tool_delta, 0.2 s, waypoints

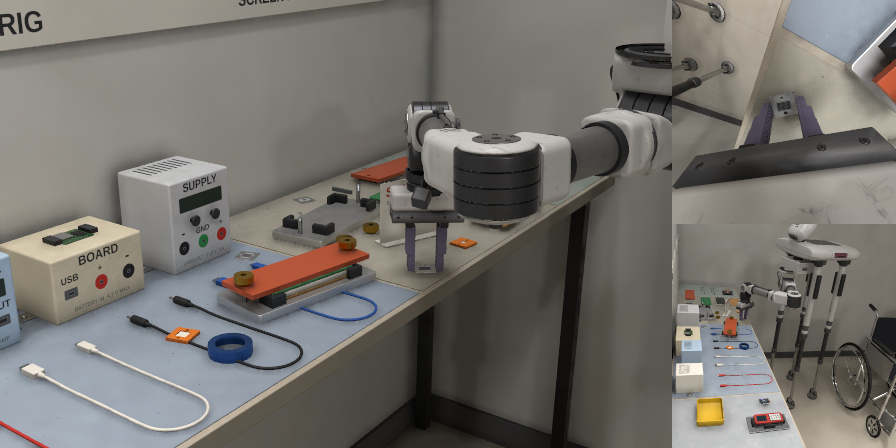R 138 509 1270, 0 100 0, -100 0 -2, 34. Base. Camera 524, 0 33 94, 100 1 0

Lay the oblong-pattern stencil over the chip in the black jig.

R484489442501499500499 B500500500
